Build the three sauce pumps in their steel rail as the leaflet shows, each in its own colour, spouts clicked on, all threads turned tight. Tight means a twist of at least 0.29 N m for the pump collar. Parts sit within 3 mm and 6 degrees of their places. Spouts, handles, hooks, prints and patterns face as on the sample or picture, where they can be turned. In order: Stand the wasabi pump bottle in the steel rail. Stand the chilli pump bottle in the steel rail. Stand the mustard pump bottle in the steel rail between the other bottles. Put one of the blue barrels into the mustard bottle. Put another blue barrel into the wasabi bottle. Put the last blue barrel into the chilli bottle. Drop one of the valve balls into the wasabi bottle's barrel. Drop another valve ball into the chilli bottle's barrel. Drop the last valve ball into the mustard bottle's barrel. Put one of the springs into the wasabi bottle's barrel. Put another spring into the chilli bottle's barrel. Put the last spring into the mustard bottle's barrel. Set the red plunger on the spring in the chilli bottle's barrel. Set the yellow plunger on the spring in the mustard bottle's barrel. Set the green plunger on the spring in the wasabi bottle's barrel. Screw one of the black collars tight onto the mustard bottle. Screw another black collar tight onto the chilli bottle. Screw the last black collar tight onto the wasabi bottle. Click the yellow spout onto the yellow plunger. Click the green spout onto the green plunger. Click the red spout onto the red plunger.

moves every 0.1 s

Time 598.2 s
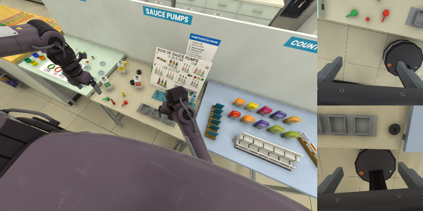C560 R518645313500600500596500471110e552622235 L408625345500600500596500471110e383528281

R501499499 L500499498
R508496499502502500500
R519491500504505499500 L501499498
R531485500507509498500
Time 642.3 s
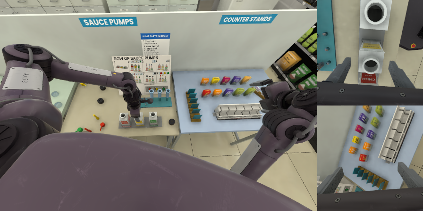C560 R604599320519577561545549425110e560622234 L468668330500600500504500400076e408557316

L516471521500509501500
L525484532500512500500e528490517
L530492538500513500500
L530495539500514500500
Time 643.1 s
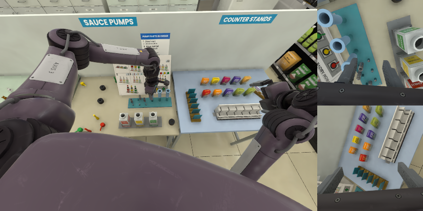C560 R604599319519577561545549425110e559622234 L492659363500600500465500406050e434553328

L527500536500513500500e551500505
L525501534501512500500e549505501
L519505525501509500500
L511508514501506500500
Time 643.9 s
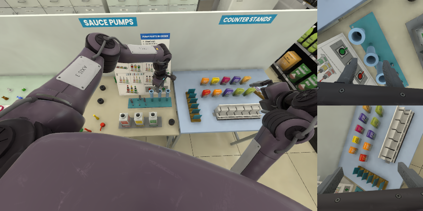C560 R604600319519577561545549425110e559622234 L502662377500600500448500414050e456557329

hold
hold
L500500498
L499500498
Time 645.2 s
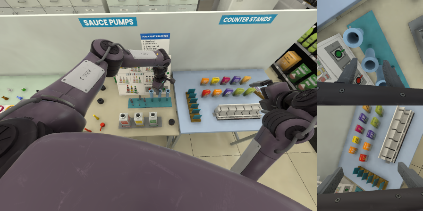C560 R604600319519577561545549425110e559622234 L501668377500600500448500414050e458561328

hold
L499499499500500500479
hold
hold
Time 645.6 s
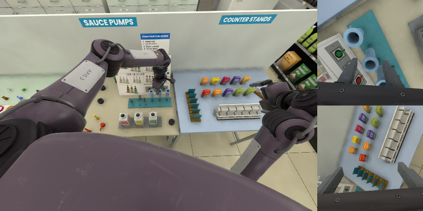C560 R604600319519577561545549425110e559622234 L501668377500600500448500414050e458561328

hold
hold
hold
hold
L499499498500500500495
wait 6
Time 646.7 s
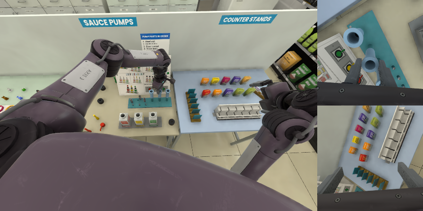C560 R604600319519577561545549425110e559622234 L501668377500600500448500414033e458561328

L499487498
L499475497
L497463496
L495457492
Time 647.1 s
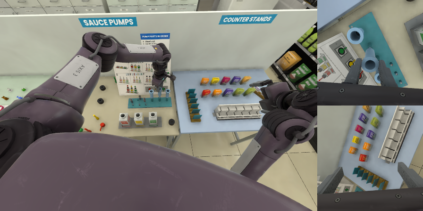C560 R604600319519577561545549425110e559622234 L501659376500600500448500414033e453555329

L486461481
Re501501502 L476470468e460477499
L471478461499501500500
L470482460
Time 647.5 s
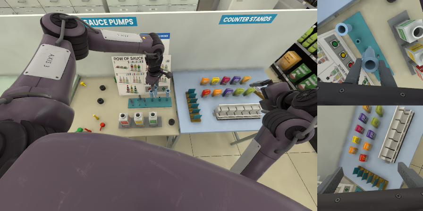C560 R604600319519577562545549425110e559622234 L494645367500600501448501415033e435544328

L470484460
L471485459500501500500
L471485458
L471484459e465492482
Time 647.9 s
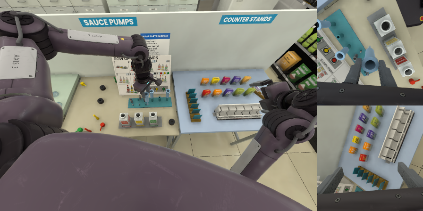C560 R604599320519577561545549425110e559622234 L480637347500600501447501415033e416541321

L471487460499501501500
L473490463
L480497471
L487503481
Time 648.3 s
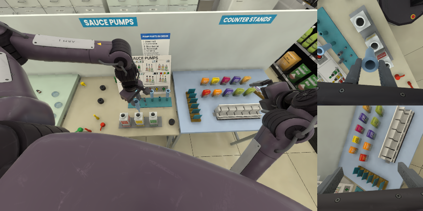C560 R604599320519577562545549425110e559622235 L469634332500600501446500416033e403540313

L494504490
hold
hold
hold
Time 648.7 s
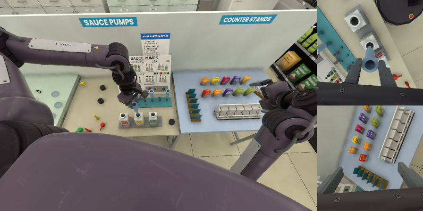C560 R604600320519577561545549425110e559622234 L467635329500600500446500416033e401541311

hold
hold
L500502499
L501505499
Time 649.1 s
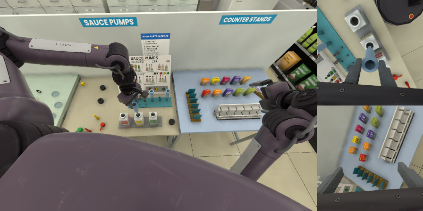C560 R604599320519577561545549425110e559622234 L467635329500600500446500416033e401541311

L501511499
L500518499
L500523499
L500526499
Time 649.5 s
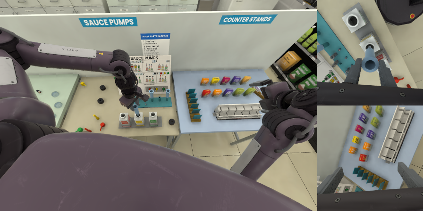C560 R604600320519577561545549425110e559622234 L467643329499600500446499416033e402544313

L500527499e507509506
L500527498e508508506
L501527498e509509507
L501527499
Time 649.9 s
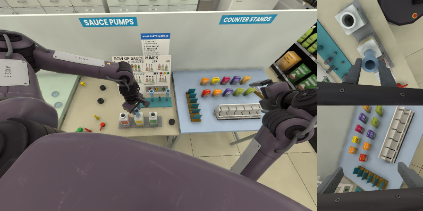C560 R604599320519577561545549425110e559622234 L467654329499600500446499416033e406548315

L500524499
L500522499
L500517499
L500511498
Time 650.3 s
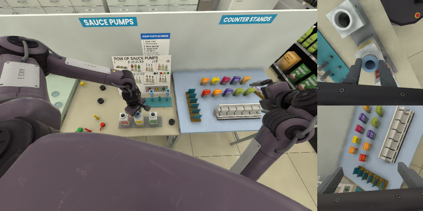C560 R604599320519577561545549425110e559622234 L467666329499600500446499416033e408553317

hold
L500500499
hold
L500500499
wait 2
L500499499500500500517
hold
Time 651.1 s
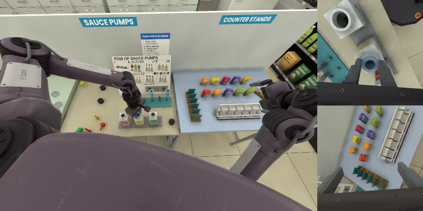C560 R604599320519577561545549425110e559622234 L467667329500600500446500416033e409554317

hold
hold
hold
hold
hold
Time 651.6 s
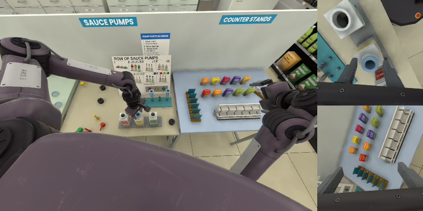C560 R604599320519577561545549425110e559622234 L467667329500600500446500416050e409553317

hold
hold
hold
L501499499
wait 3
L502489501
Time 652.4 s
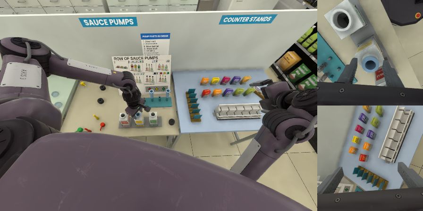C560 R604599320519577561545549425110e559622234 L467666329499600500446499416050e409553317

L506480504
L517480515
L528486525e527493516
L535491532500499500500e538495519
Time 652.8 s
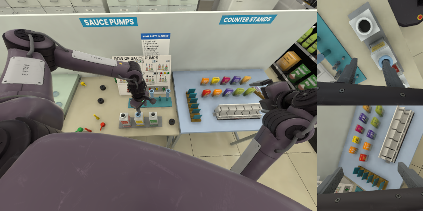C560 R604599320519577561545549425110e560622235 L476659338500600500446500416050e414550321

L537496533
L537498534
L535499533
L535498532501499500500
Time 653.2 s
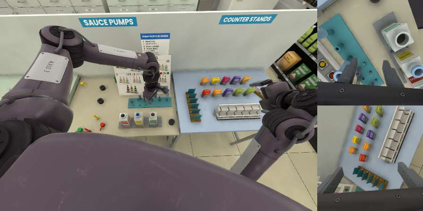C560 R604600320519577561545549425110e559622234 L492658354500600499447499415050e431551327

L536498533
L536499533
L536499533500499500500
L534501532
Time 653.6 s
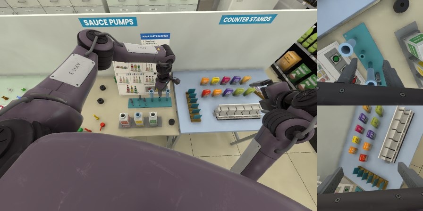C560 R604600319519577561545549425110e559622234 L508658369499600499448499414050e453555329

L530503529
L521506522
L513508514501499499500
L505505507
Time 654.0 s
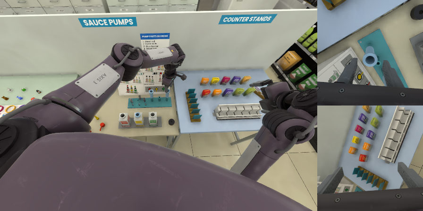C560 R604600319519577561545549425110e558622234 L517662378500600499449499414050e473561324

hold
L497499499501500500500
hold
L498500498
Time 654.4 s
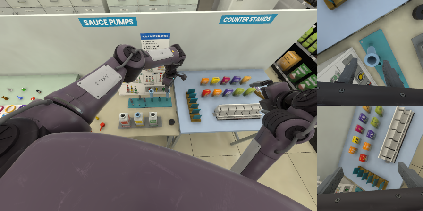C560 R604599319519577561545549425110e559622234 L517662378500600500449500414050e475562323

L497505497
L496511496
L496513497
L498511497e510509494
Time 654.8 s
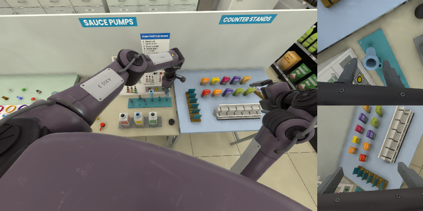C560 R604600319519577561545549425110e559622234 L516667378500600500449500414050e476565322

L498506497
hold
L498499498
L498499498500500500479
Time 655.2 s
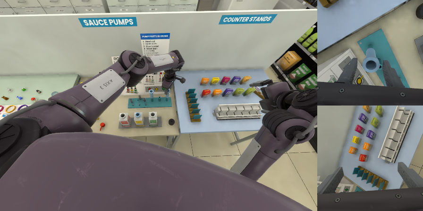C560 R604599319519577561545549425110e559622234 L516668378500600500449500414050e477566322

hold
hold
hold
hold
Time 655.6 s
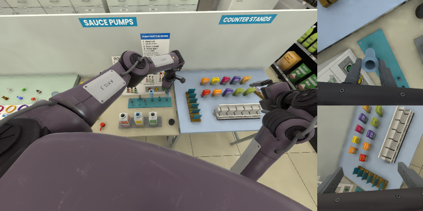C560 R604599319519577562545549425110e559622234 L516668378500600500449499414034e478566321

hold
hold
L499499498501500500495
hold
L498499498
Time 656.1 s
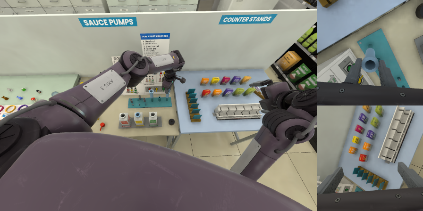C560 R604600319519577561545549425110e559622234 L516668378499600500449500414033e478566321

L498499498
hold
L498498498
L498490498
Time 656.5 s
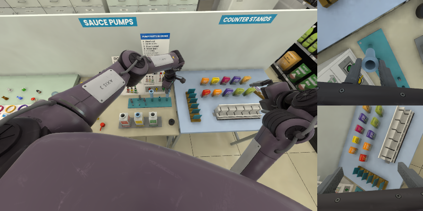C560 R604600319519577561545549425110e559622234 L516668378500600500449500414033e477566322

L498479498
L498467497
L497459494
L489461482
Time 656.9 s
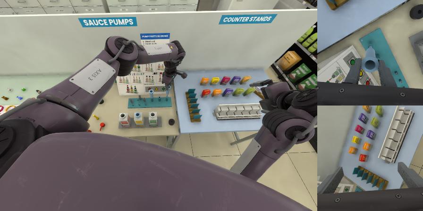C560 R604600319519577561545549425110e558622234 L516655377500600501449501414033e469556326

L482468469
L479475462
L478480459
L477483458e463489499
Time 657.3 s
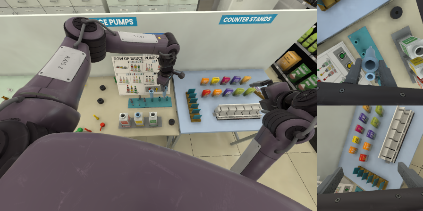C560 R604599319519577562545549425110e559622234 L509644365500600501449501414033e447547329

L477484457e467484497
L478485457e471480495
L478486457e474486494
L478487458e472491493
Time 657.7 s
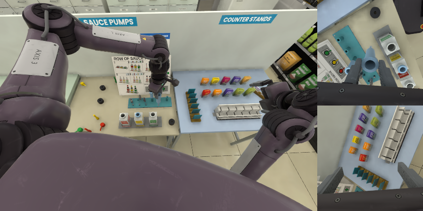C560 R604599320519577561545549425110e559622234 L499636344500600501449501414033e432539327

L479490461
L484497470
L490503479
L495504489
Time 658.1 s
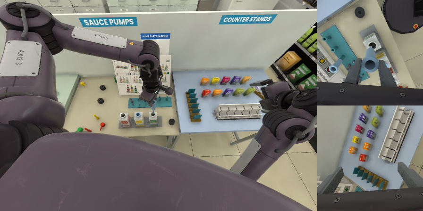C560 R604599320519577562545549425110e559622235 L492634331500600501449501414033e424538325

hold
hold
hold
L499502499
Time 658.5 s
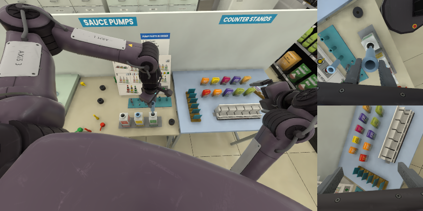C560 R604599320519577561545549425110e559622234 L491634331500600500449500414033e423539324

L499505499
L499511500
L500518500
L500523499
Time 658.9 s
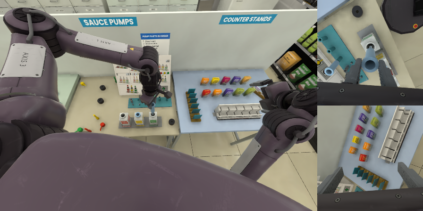C560 R604599320519577561545549425110e559622234 L491640331500600500449500414033e424541325

L500526498
L500527499
L499527499e508513503
L499527499e508512502
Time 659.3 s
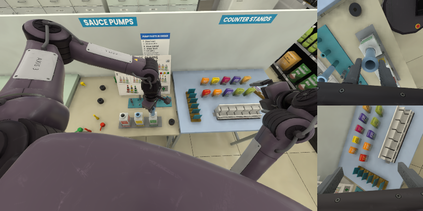C560 R604599320519577561545549425110e559622234 L491652331499600500449500414033e427548326

L500527499e509514502
L500525498e507515501
Re501500502 L500522499e506512501
L500517499
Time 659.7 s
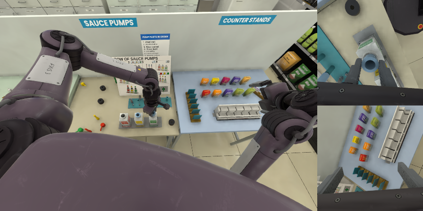C560 R604600320519577561545549425110e558623234 L491663331500600500449500414033e430554327

L500511499
L500504499
hold
hold
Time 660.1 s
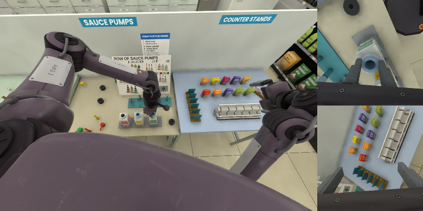C560 R604599320519577561545549425110e559622234 L491667331500600500449500414033e430555327

L499499499500500500517
hold
hold
hold
L500499499
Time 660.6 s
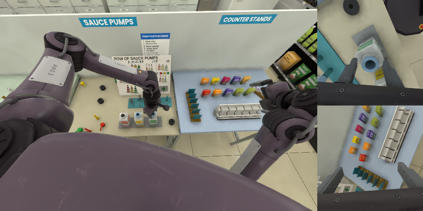C560 R604599320519577561545549425110e559622234 L491667331500600500449500414050e430555327

hold
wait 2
L500489501
L499480506500498500500
L498481520500495500500
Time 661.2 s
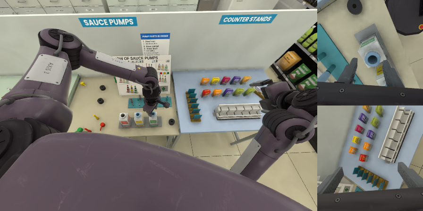C560 R604599320519577561545549425110e559622234 L491661333500600500451500413050e429553327

L497485535500493500500
L496491544500492500500e506495502
L496495548500491500500e511497503
L496497549500491500500e514501503
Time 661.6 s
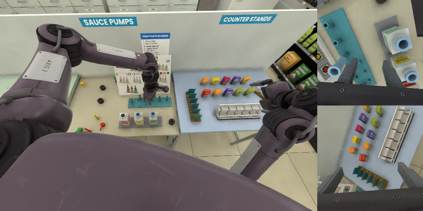C560 R604599320519577561545549425110e559623234 L489658354500600500462500407050e430550327

L495499547500491500500e518503504
L496501544500492500500
L496503541501492500500
L497506530501494500500
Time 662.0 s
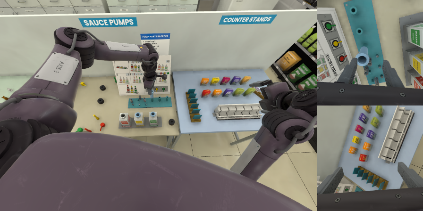C560 R604600319519577561545549425110e559622234 L487660373500600500474499403050e438553328

L498508518501496500500
L499505508
hold
hold
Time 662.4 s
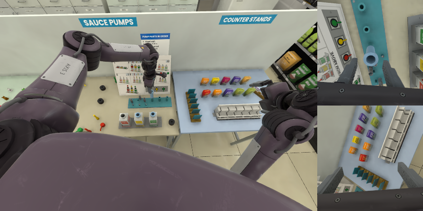C560 R604600319519577561545549425110e559622234 L486662376500600500477500403050e442555329

hold
L500505498
L499511497
L499514497
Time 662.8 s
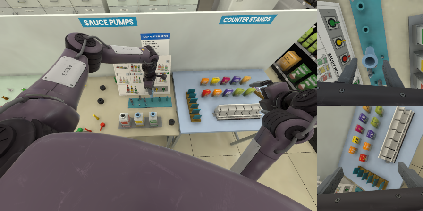C560 R604600319519577561545549425110e559622234 L486665376500600500477500403050e442557329

L500512499
L500506499
hold
L499499498
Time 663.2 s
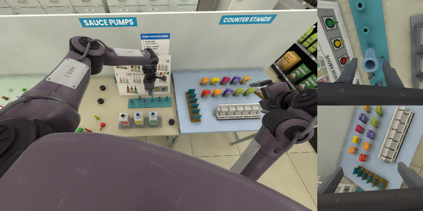C560 R604600319519577561545549425110e559622234 L486668376500600500476500403050e444559328

L499499498500499500479
hold
hold
hold
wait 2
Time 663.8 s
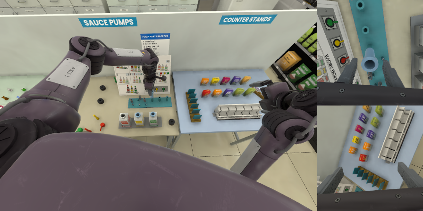C560 R604600319519577561545549425110e559622234 L486668376500600500477500403050e444559328

hold
hold
hold
hold
L500499499500500500495
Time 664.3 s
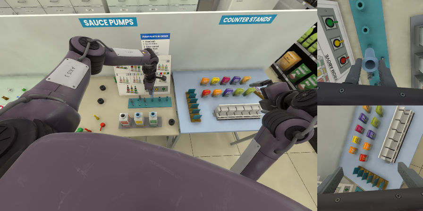C560 R604600319519577561545549425110e559622234 L486668376500600500477500403033e444559328

hold
hold
L499488499
L499474498
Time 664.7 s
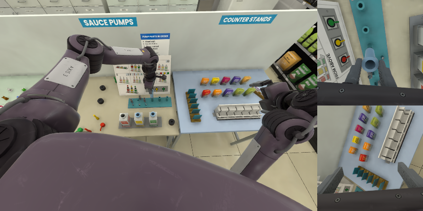C560 R604600319519577561545549425110e559622234 L486664376500600500477500403033e443558328

L500461495500501500500
L500456488500502500500e486473501
L500463471500503500500
L500476456500504500500
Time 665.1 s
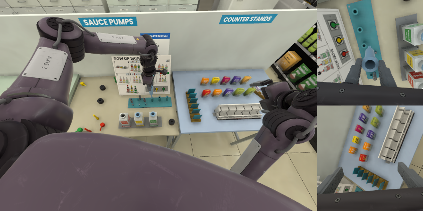C560 R604599319519577561545549425110e559622234 L487648367500600501474501403033e434547328

L500486450500504500500
L501492451499504500500
L501498461499503500500
L501503474499502500500e497500499
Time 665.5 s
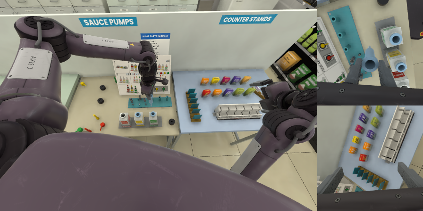C560 R604599320519577562545549425110e559622235 L487645349500600500469500405033e425545325

L501504487
L501501496500501500500
hold
hold
hold
